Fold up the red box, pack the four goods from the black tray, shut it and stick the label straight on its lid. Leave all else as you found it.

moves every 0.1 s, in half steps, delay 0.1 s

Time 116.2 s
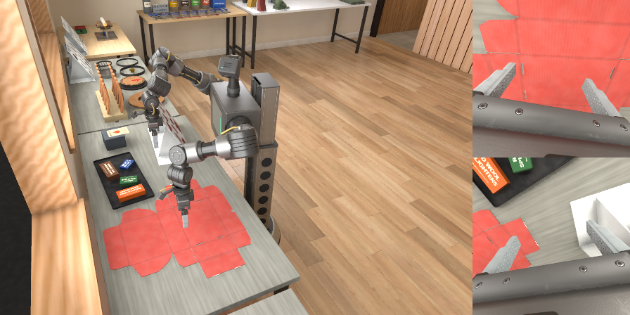C535 R406730613500600500474500597110e412651675 L453753508500600500474500597110e510660503

hold
R500498500 L500498500
R500492500e500492500 L500492500e500492500
R500484500e500484500 L500484500e500484500
R501476502e498476501 L501476502e500476500
R501470502e498470501 L501468502e500470500
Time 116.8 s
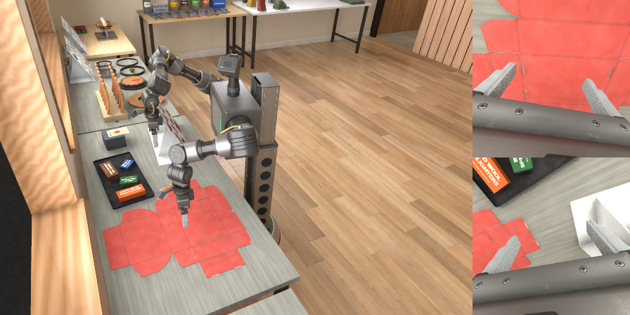C535 R406729613500600500474500597110e412649675 L453752507500600500474500597110e510659503

R501462502e500462500 L500460500e500462500
R500454500e502456499 L500454500e501456502
R500448500e504452501 L500448500e501452502
R500448500e504452501 L501448502e501452502
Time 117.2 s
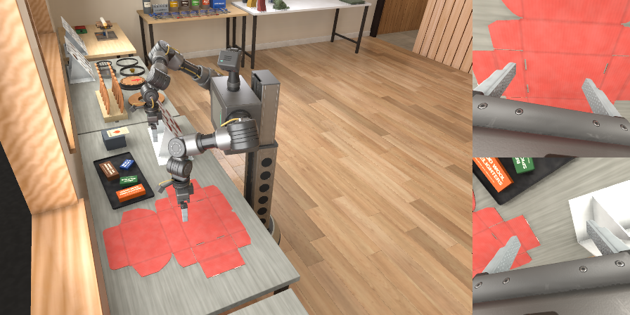C535 R406721613500600500474500597110e412641675 L453744507500600500474500597110e510651503

R501452502e503454501 L501452502e501454502
R501456502e500456500 L500456500e500456500
R500458500e498458501 L500458500e500458500
R500458500e500458500 L500456500e500456500
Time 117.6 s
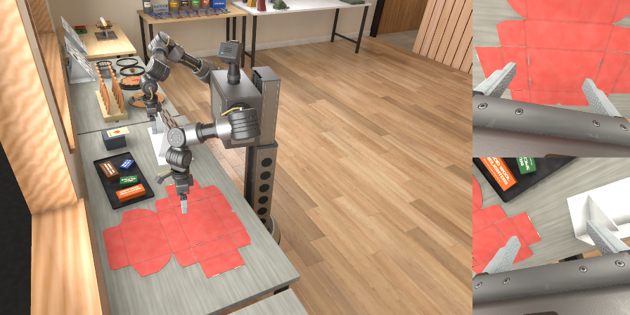C535 R407710613500600500474500597110e412632675 L453734508500600500474500597110e510641504

R500460500e500460500 L500460500e500460500
R501462502e500460500 L500462500e499462498
R500458500e500458500 L501458502e500458500
R500458500e500458500 L501458502e500456500
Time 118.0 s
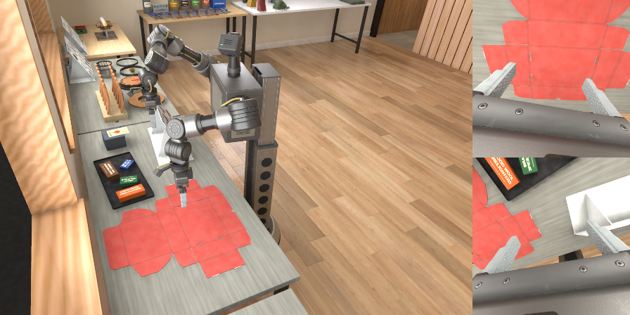C535 R407702613500600500474500597110e412623675 L453725507500600500474500597110e510633504

R500456500e500456500 L500454500e500456500
R501458502e498458501 L500456500e499458498
R500454500e500456500 L500454500e500456500
R500456500e500456500 L500458500e500456500
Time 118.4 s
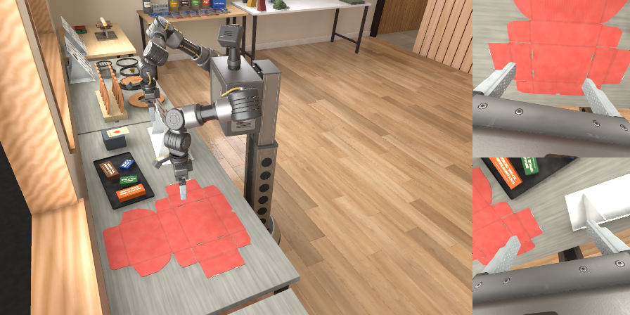C535 R407693613500600500474500597110e412614675 L453716507500600500474500597110e510624503

R500454500e502454499 L500454500e500454500
R501456502e500456500 L501456502e498456501
R501458502e498458501 L501458502e500458500
R501458502e498458501 L500458500e500458500
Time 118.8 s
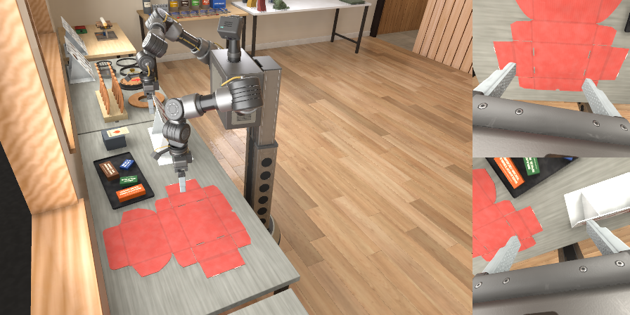C535 R406684613500600500474500597110e412604675 L453708507500600500474500597110e510614504

R500454500e500456500 L500454500e500456500
R500458500e500456500 L500456500e498456501
R500456500e500456500 L501456502e498456501
R501458502e500458500 L501458502e500458500
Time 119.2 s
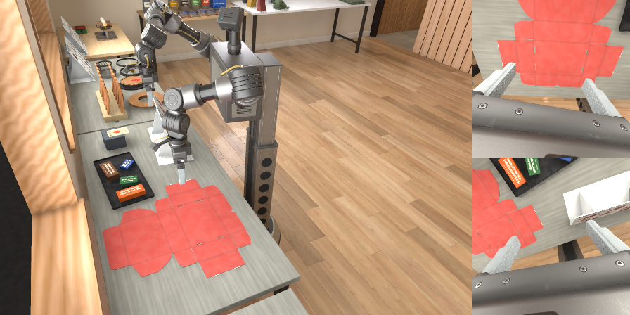C535 R406675613500600500474500597110e412595675 L453699507500600500474500597110e510605504

R500458500e500458500 L498458501e500458500
R500458500e500458500 L500458500e500458500
R500456500e500456500 L500456500e500456500
R501458502e500458500 L500458500e500458500
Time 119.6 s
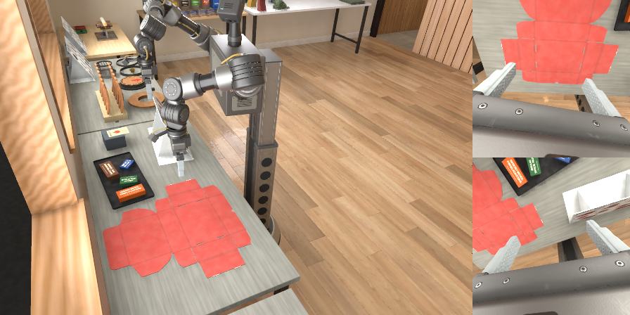C535 R407665613500600500474500597110e412586675 L453689507500600500474500597110e510596504

R501458502e500460500 L500458500e500460500
R500460500e500460500 L501458502e500460500
R498458501e500458500 L501458502e500458500
R500460500e500458500 L500460500e500458500
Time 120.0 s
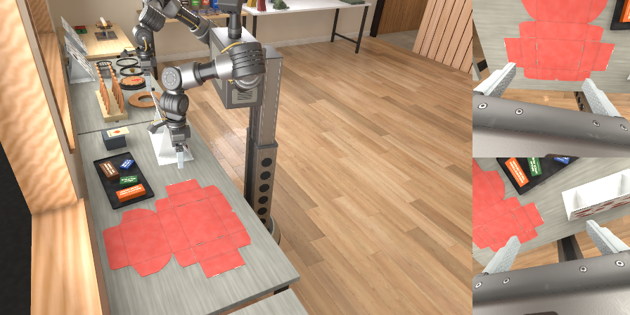C535 R407657613500600500474500597110e412578675 L453680507500600500474500597110e510588504

R500464500e498462501 L500464500e497462499
R501470502e496466499 L500470500e497466497
R501478502e496474499 L501478502e497474497
R500486500e498484501 L500486500e499484498
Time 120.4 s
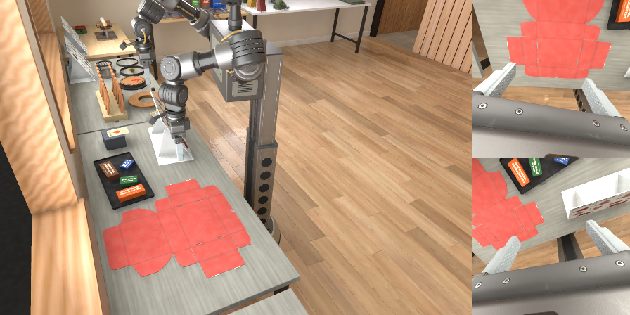C535 R407649613500600500474500597110e412570675 L453672507500600500474500597110e510579503

hold
L500496500
hold
hold
hold
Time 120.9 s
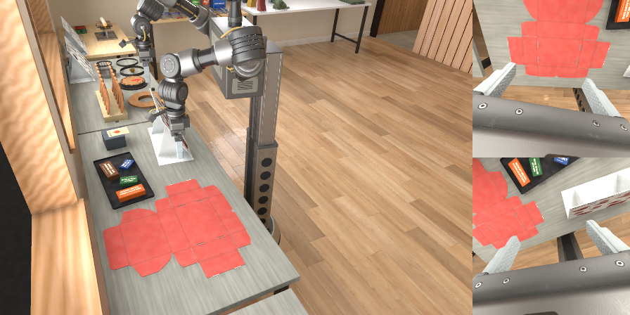C535 R406648613500600500474500597110e412568675 L453671507500600500474500597110e510577503

E494500
E475501
E446501
E414502
E385503
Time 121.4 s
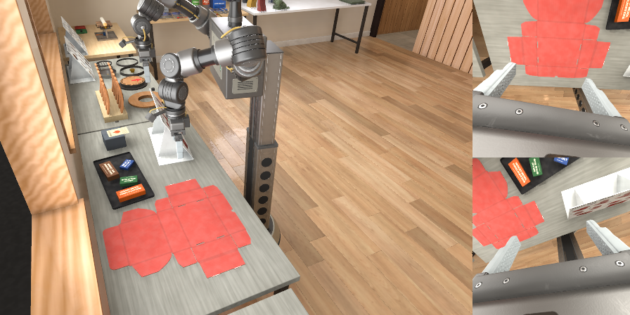C535 R406647613500600500474500597110e412568675 L453670507500600500474500597110e510577503

E363503
E349504
E344504
E349504
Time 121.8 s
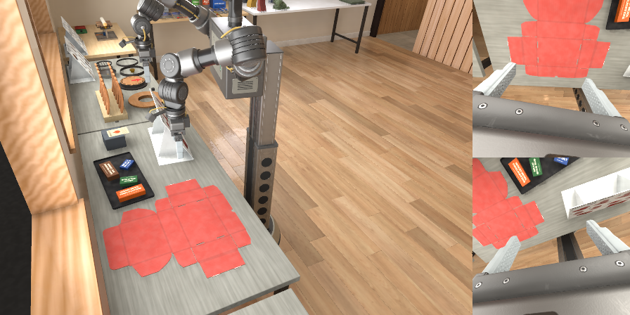C535 R407647613500600500474500597110e412568675 L453670507500600500474500597110e510577503

E363503
E388502
E418502
E451501
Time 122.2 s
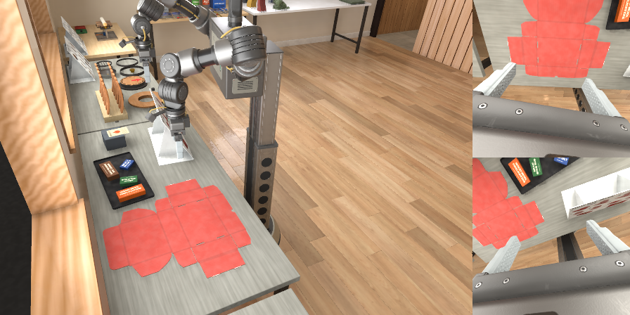C535 R406647613500600500474500597110e412568675 L453670507500600500474500597110e510577503

hold
hold
hold
hold
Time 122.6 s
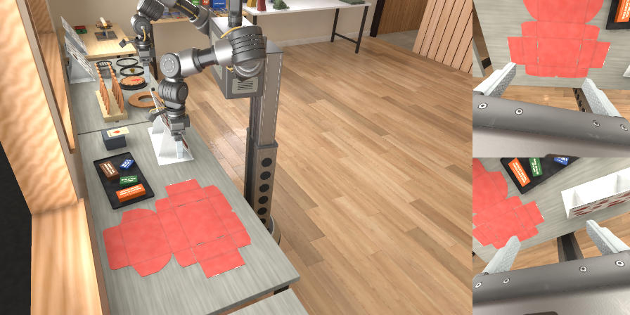C535 R406647613500600500474500597110e412568675 L453670507500600500474500597110e510577503

hold
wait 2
B498500495
B495500486
B492500476
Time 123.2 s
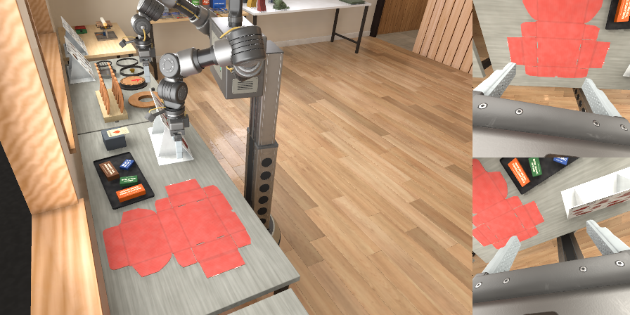C535 R407648614500600500475500597110e412568675 L452671508500600500475500597110e510577503

R501498506 L501498504 B489500466
L499498506 B485501457
B482501449
R501498504 B480501442
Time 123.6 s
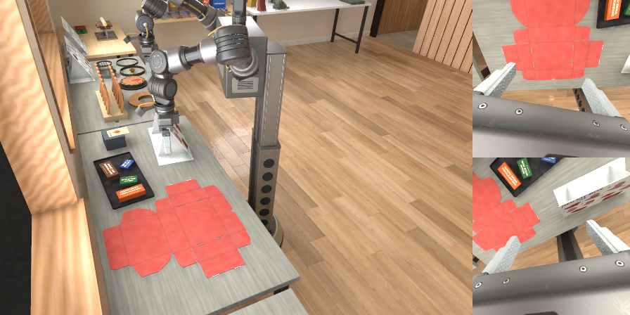C535 R408647627500600500486500599110e419568686 L441671517500600500486500599110e499577505

L501498502 B478501437
B476502431
B474502425
R502500504 B473502424
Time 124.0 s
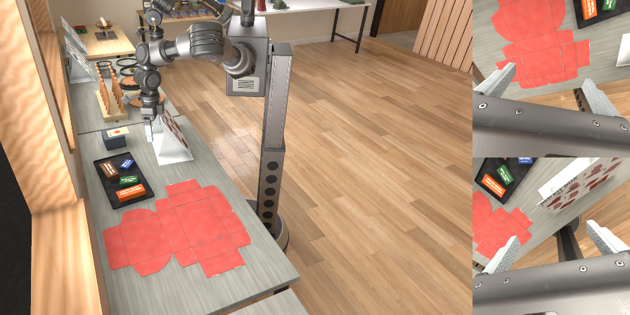C535 R415647650500600500506500600110e437568705 L425671536500600500506500600110e480577512

L501498502 B472502421
B473502421
B472502421
B472502422
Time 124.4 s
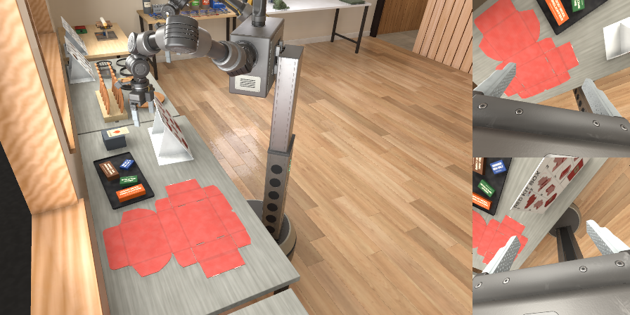C535 R429647676500600500530500595110e463568724 L411670563500600500530500595110e459577526

B474502426
B476502430
B478502436
B480502442
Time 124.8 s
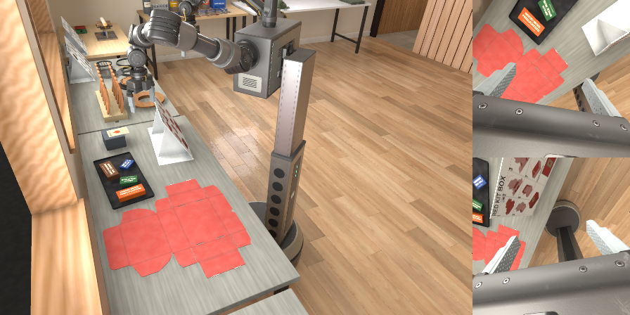C535 R445647694500600500548500588110e491568735 L405670586500600500548500588110e443577543

R498500499 B482501450
L499500497 B485501458
B488501466
B491501473
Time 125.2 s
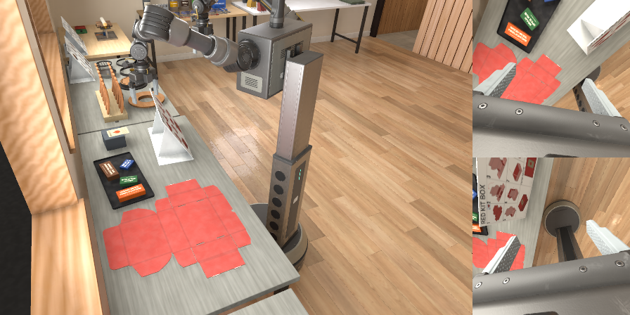C535 R461647707500600500563500578110e512568739 L404670607500600500563500578110e434577557

R498500499 B494501484
R496500498 L499502497 B497501493
B494501498
B484501500
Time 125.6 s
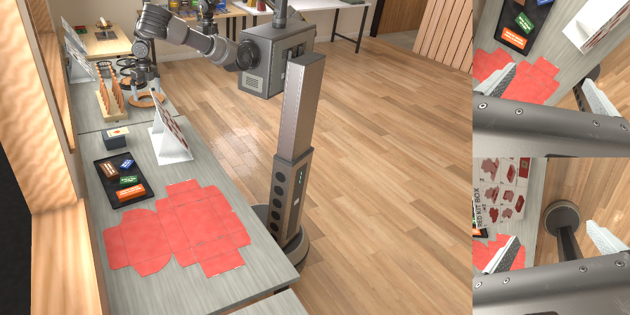C535 R466647709500600500566500575110e520568739 L404670612500600500566500575110e432577562

L503498497 B471501501
B459500503
B450500504
B443500503
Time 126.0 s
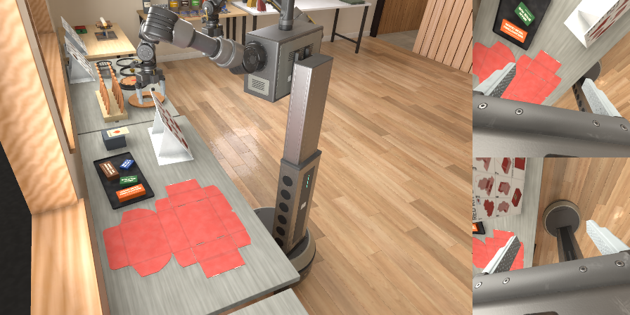C535 R475648701501600500566500575110e529568732 L413671604501600500566500575110e440577555

B438500502
B437500502
B437500502
B439500501
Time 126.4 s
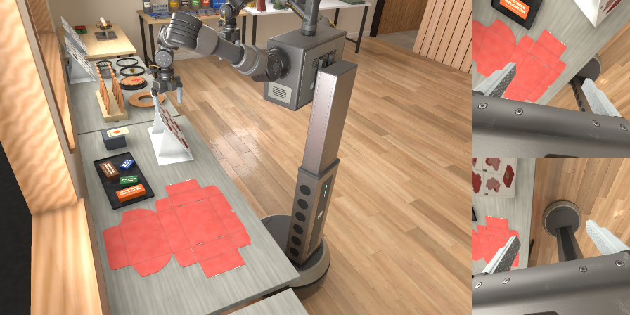C535 R497647682500600500566500575110e549568714 L435670585500600500566500575110e460577537

B445499501
B452499501
B461499500
B472500499
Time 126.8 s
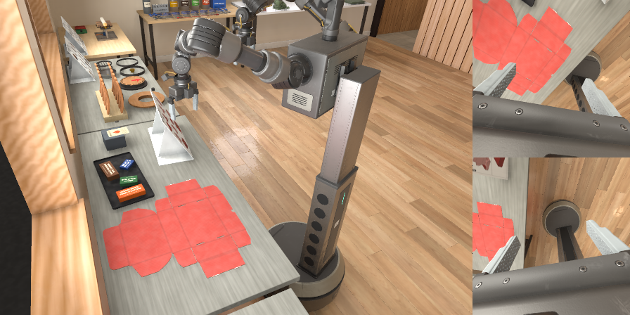C535 R513647667500600500566500575110e567568698 L451670570500600500566500575110e478577521

B485499499
B495499501
B501499506
B501499514
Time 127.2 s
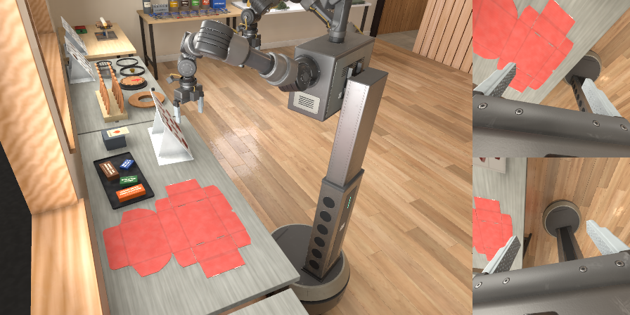C535 R518647662500600500566500575110e572568692 L457670565500600500566500575110e485577515

B500499523
B500499531
R505496491 L505498491 B500499539
B500499547
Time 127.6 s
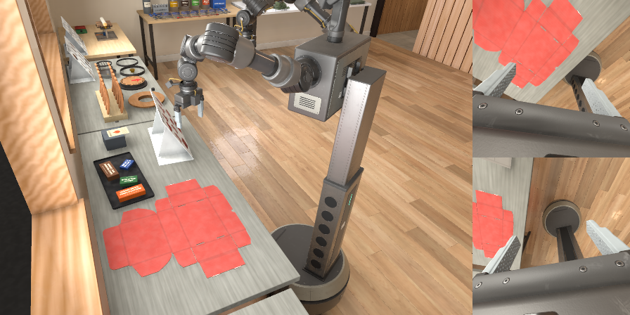C535 R513647655500600500560500580110e566568690 L459670553500600500560500580110e490577507

B500499554
L499500502 B500499560
R500500500 B500499567
L505500496 B501499570
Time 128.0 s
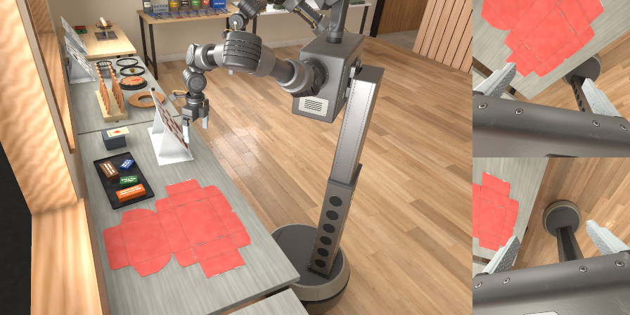C535 R505647640500600500547500588110e552568681 L467670531500600500547500588110e506577489

R504498495 B500499575
L503500497 B500499578
R501500499 B500499579
B501499582
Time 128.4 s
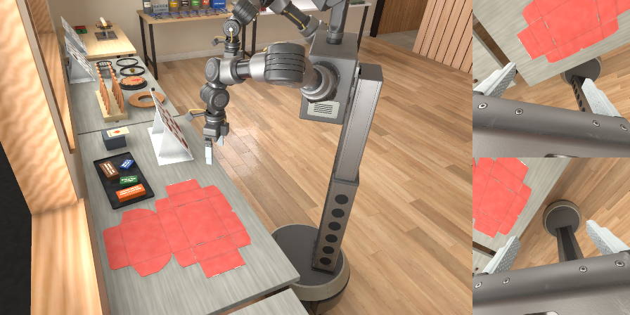C535 R499647614500600500527500596110e534568665 L486671500500600500527500596110e533578468

B500499583
B500499583
B500499580
B501499577
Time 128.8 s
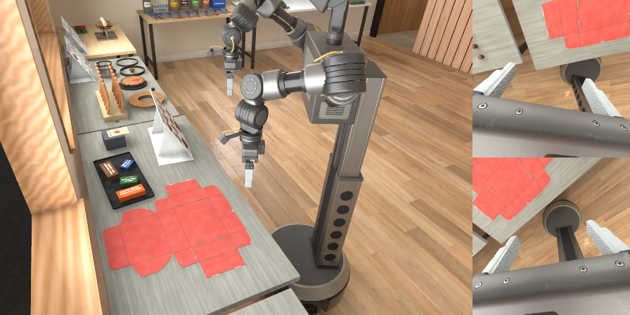C535 R498647582500600500499500600110e520568644 L518671469500600500499500600110e568578452

B501499575
B501499571
B501499567
B501499561
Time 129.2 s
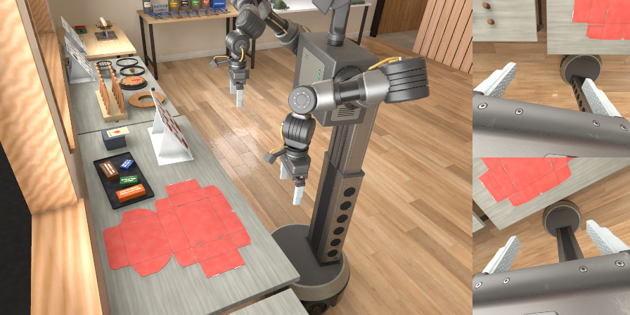C535 R504647557500600500476500597110e512568622 L549671451500600500477500597110e602578446

B500499553
L498498502 B500499546
R498500504 B501499540
B501499532
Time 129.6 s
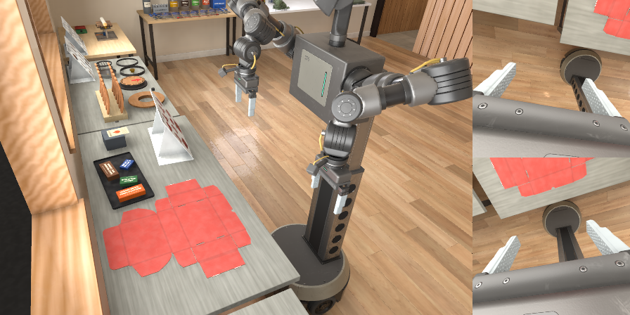C535 R512647541500600500461500592110e509568605 L572670443500600500462500592110e627578447

L496500502 B500499524
R498500502 B500499515
R500498504 L498500502 B501499507
hold
